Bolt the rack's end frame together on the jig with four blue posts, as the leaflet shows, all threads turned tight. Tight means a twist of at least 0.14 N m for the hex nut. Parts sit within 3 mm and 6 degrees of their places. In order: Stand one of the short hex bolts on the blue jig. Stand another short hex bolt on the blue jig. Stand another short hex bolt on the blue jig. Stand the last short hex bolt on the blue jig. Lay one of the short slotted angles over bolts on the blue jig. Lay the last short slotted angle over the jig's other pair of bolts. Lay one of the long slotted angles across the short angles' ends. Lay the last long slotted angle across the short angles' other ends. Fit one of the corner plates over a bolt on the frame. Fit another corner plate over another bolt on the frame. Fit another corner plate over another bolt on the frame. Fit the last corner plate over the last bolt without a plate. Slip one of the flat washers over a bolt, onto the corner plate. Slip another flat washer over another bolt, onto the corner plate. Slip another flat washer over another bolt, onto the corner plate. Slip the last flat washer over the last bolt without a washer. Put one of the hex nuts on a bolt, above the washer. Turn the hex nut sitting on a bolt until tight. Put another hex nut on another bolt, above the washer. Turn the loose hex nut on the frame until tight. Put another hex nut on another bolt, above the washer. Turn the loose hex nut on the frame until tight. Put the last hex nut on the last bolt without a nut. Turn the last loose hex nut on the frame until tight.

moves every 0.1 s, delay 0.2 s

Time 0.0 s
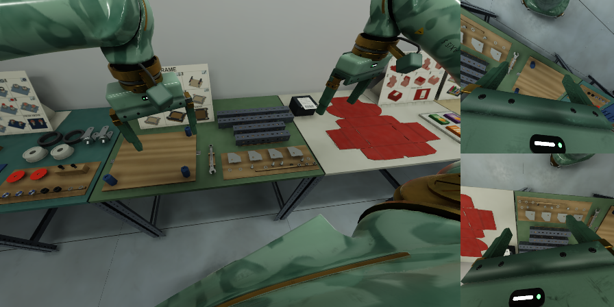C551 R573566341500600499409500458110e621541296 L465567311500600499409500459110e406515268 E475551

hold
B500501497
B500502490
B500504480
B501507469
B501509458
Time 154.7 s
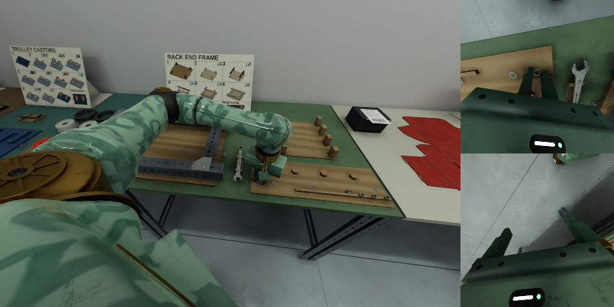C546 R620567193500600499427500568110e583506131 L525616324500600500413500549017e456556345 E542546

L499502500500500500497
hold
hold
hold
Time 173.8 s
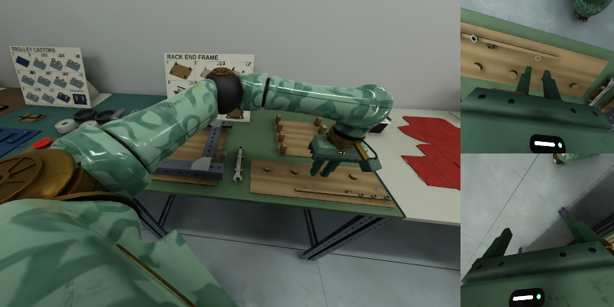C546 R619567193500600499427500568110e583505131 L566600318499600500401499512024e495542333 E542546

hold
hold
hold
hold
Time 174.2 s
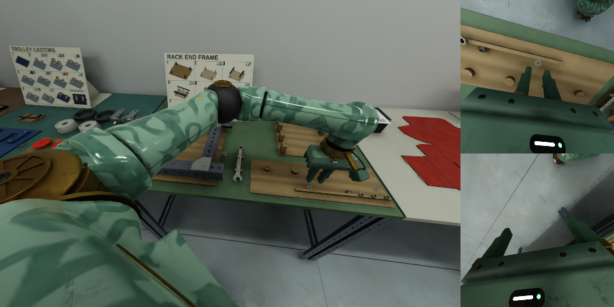C546 R620567193500600499427500568110e583505131 L566607318500600500401500512024e495547333 E542546

L500506500
L499514499
L499519499
L499518499
L499514499
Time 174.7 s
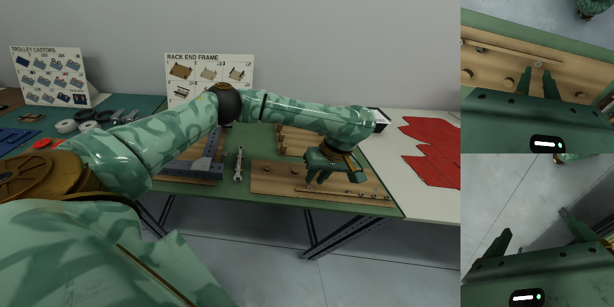C546 R620567193500600499427500568110e583505131 L566610318500600500401500512024e495549333 E542546

L500510499
L500505500
hold
hold
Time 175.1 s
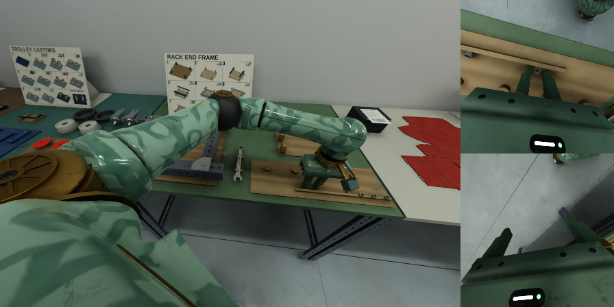C546 R620567193500600499427500568110e583505131 L566616318500600500401500512024e495553333 E542546

hold
L500501500500500500497
hold
L500501500500500500497
hold
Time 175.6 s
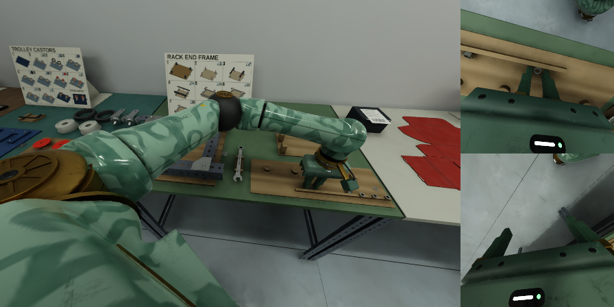C546 R620567193500600499427500568110e583506131 L566616318500600500401500512021e495553333 E542546

L499501500500500499497
hold
L499501500500500500497
hold
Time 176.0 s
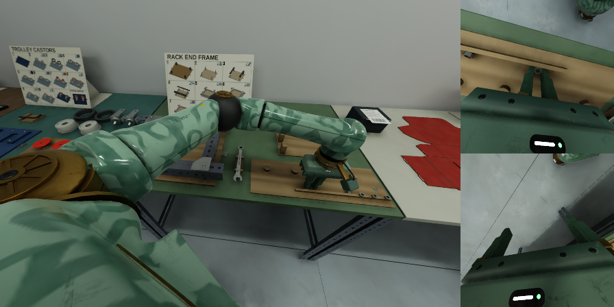C546 R620567193500600499427500568110e583505131 L566616318501600500401501512015e495553333 E542546

hold
L500501500
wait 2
L500491500
L500479500
L500463499
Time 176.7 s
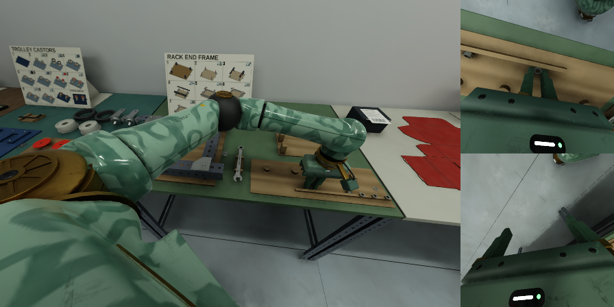C546 R620567193500600499427500568110e583505131 L566616318500600500401500512015e495553333 E542546

L497453499
L491448503
L481452508
L467467514
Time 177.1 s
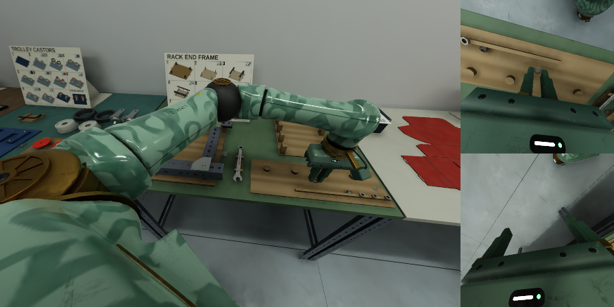C546 R620567193500600499427500568110e583505131 L566603318500600500401500512015e494544334 E542546

L455482520
L448494523
L447498524e447503517
L447500523500500501500
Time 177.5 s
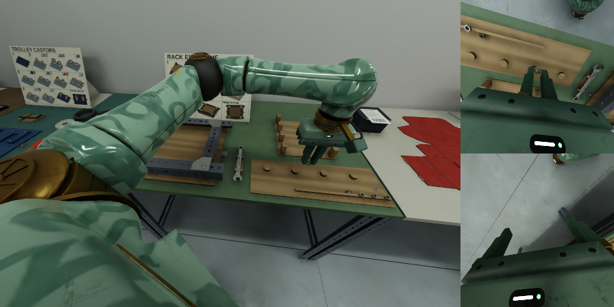C546 R620567193500600499427500568110e583506131 L554589324501600500401501512015e482535340 E542546

L447500523
L446500523
L446500523
L446501523
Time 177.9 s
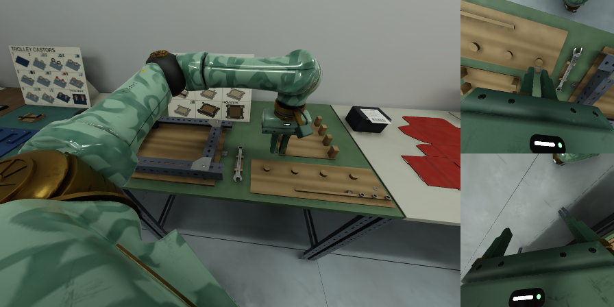C546 R619567193500600499427500568110e583505131 L532588333501600500401501512015e460536345 E542546

L446501523
L446500522
L445500520
L444500517
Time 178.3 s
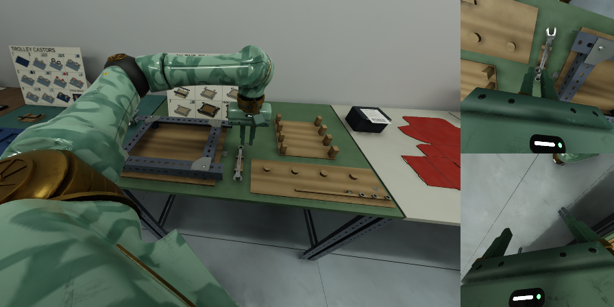C546 R620567193500600499427500568110e583505131 L510588343501600500401501512015e437538345 E542546

L443501514
L443501510
L442500506
L442500503
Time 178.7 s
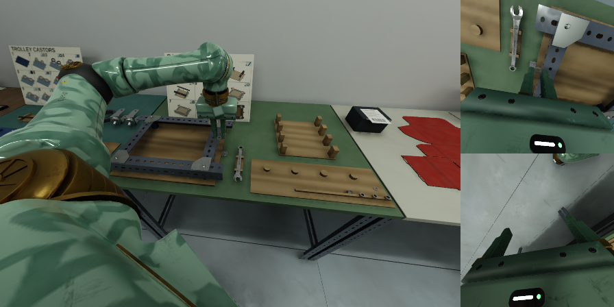C546 R620567193500600499427500568110e583505131 L488588351501600500401501512015e416540337 E542546

L441500500
L441501496
L442501492
L442500489
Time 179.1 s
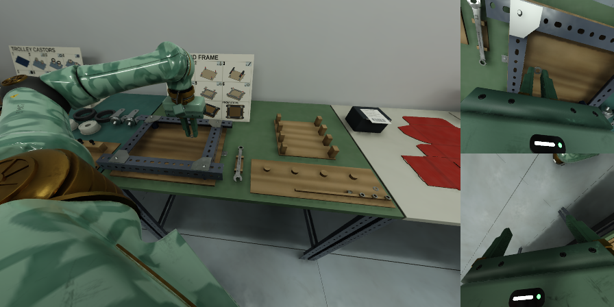C546 R620567193500600499427500568110e583505131 L465588353501600500401501512015e398542324 E542546

L442500487e470508452
L443500486500500501500
L444501486
L443501486e483509451
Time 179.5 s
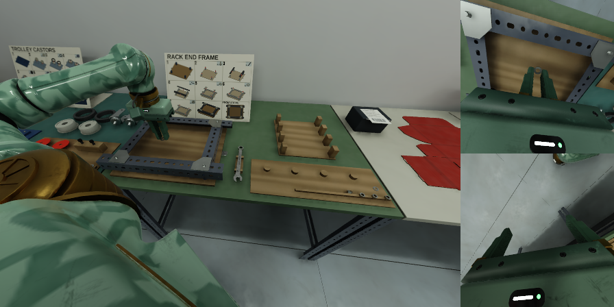C546 R620567193500600499427500568110e583506131 L441588349501600500401501512015e383545305 E542546

L444501486e488510455
L447501486e492511460
L451502487e495511465
L466508490e498511476
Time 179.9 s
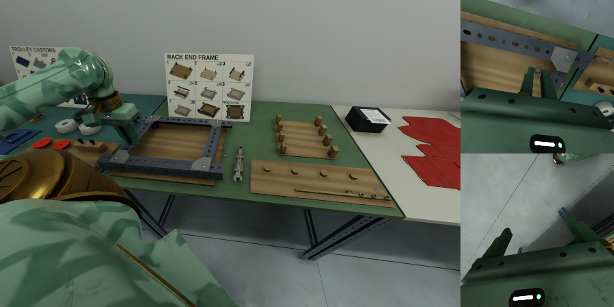C546 R620567193500600499427500568110e583506131 L418588344501600501401501512015e376549285 E542546

L482512495e500512487
L492510498
hold
hold
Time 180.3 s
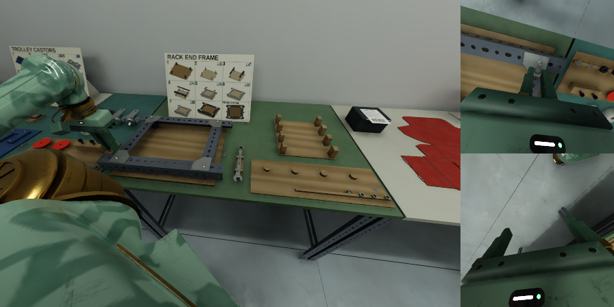C546 R620567193500600499427500568110e583506131 L404591340501600501401501512015e375554275 E542546

hold
hold
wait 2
L500506501
L500512502
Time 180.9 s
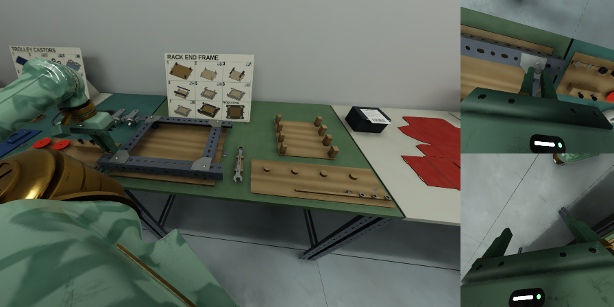C546 R620567193500600499427500568110e583506131 L403592340500600500401500512015e375555275 E542546

L500514502
L500513501
L500511500
L500508499e502510499
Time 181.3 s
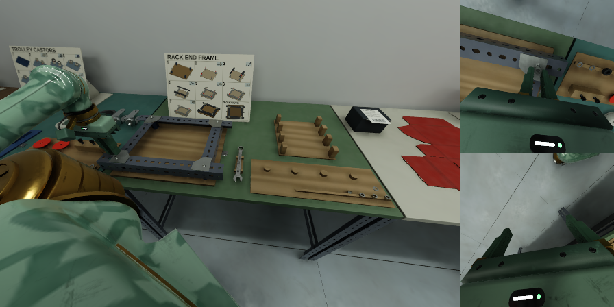C546 R620567193500600499427500568110e583506131 L403596340500600500401500512015e375557275 E542546

L499506499
L500506500
hold
hold
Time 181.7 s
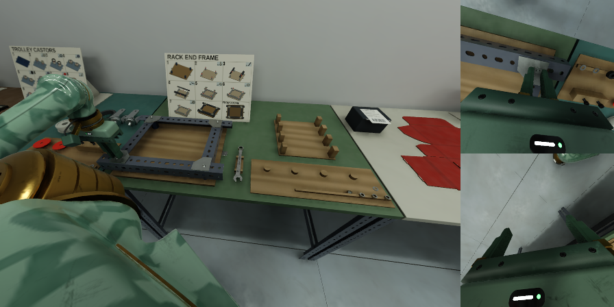C546 R620567193500600499427500568110e583506131 L403600340500600500401500512014e376560274 E542546

hold
L500501500500500500510
hold
hold
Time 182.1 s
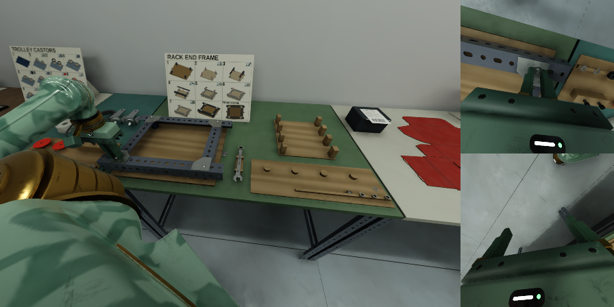C546 R620567193500600499427500568110e583506131 L403601341500600500401500512014e376561274 E542546

hold
L500497500
L500491500
L500484500
L500478500
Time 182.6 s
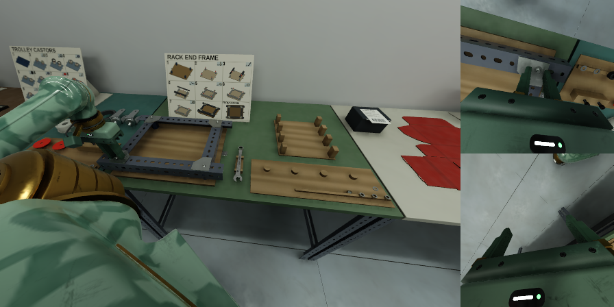C546 R620567193500600499427500568110e583506131 L403601340500600500401500512024e376560274 E542546

L500478500e498487503
L500483500
L500490500
hold
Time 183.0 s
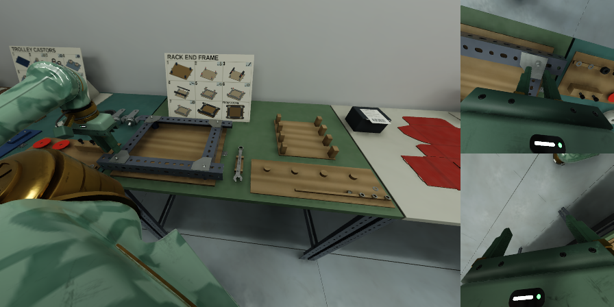C546 R620567193500600499427500568110e583506131 L403593341500600501401500512024e375554275 E542546

hold
hold
hold
hold
B501497500
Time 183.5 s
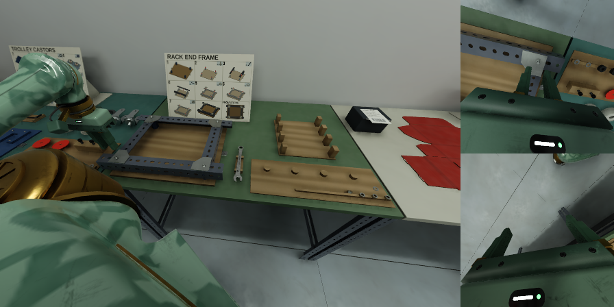C546 R620567193500600499427500568110e583505131 L403590340500600500401500512024e375553275 E542546

B507488500
B514476500
L503498499 B521465500
B526456500
B529451500
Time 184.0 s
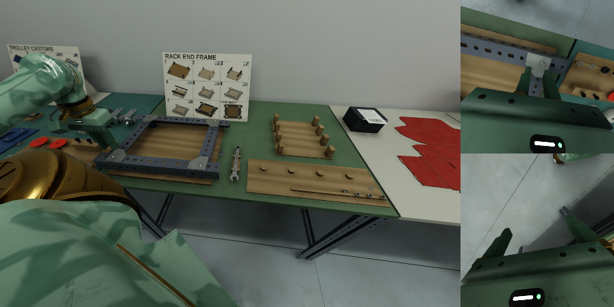C546 R620566193500600499427501568110e584505131 L404590340501600500401501512024e376553275 E542546

B529450500
L500499500 B528453500
B524460500
B517471500
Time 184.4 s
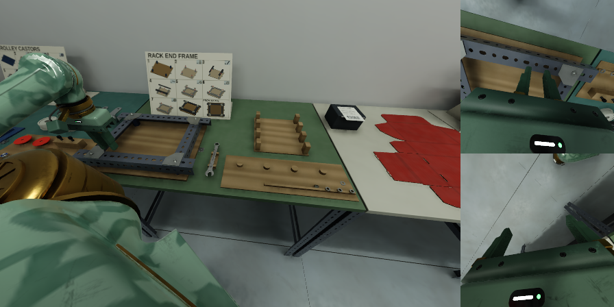C546 R619567193500600499427500568110e583505131 L403590340500600500401500512024e375553275 E542546

B510483500
hold
hold
hold
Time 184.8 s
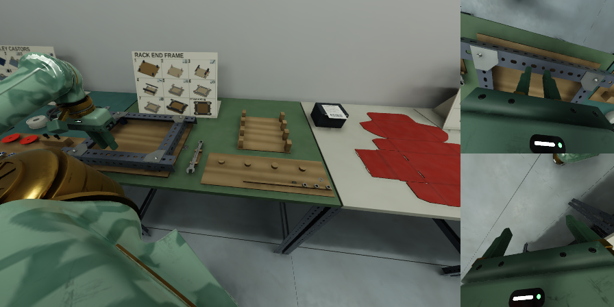C546 R619567193499600499427500568110e582505132 L403589340500600500401500512024e374552276 E542546

hold
hold
hold
hold
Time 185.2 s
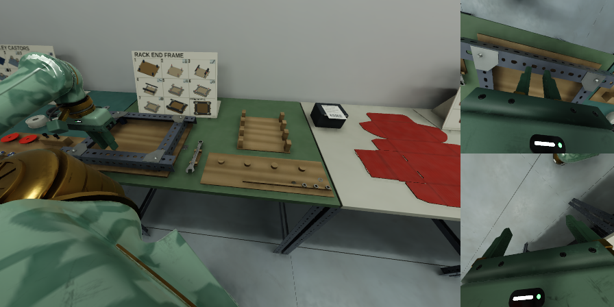C546 R620567193500600499427500568110e583505131 L403590340500600500401500512024e375552276 E542546

L510500502
L522499505
L536499509e503494525
L546499512e506492535
